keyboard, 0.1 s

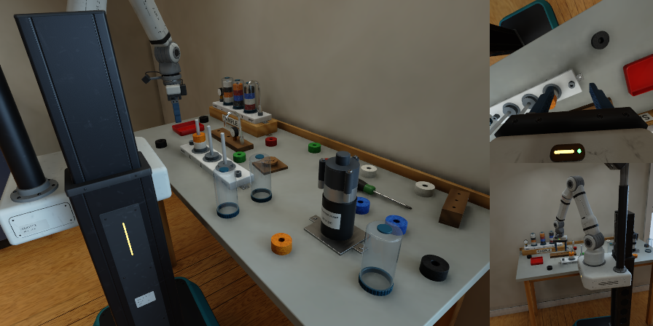R -270 322 1092, 0 100 -1, -22 1 97, 70. Base. Camera 465, -3 44 90, 100 6 0

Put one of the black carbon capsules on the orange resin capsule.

> a16 f14 w10
